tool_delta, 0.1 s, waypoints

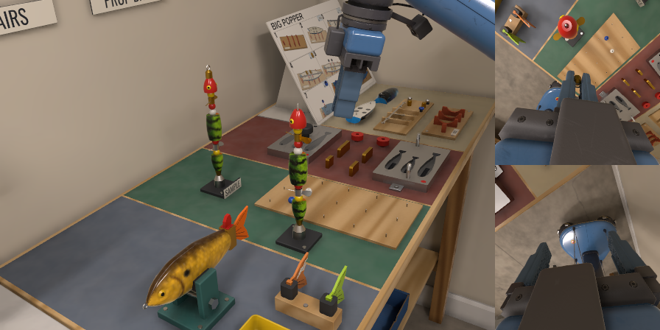R 571 367 960, 0 100 0, 80 0 60, 94. L 133 257 682, -19 98 1, 4 0 100, 12. Base. Camera 489, -3 46 89, 100 6 0

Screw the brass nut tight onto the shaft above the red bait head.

R500500500 L534490479503494483495 B499500500
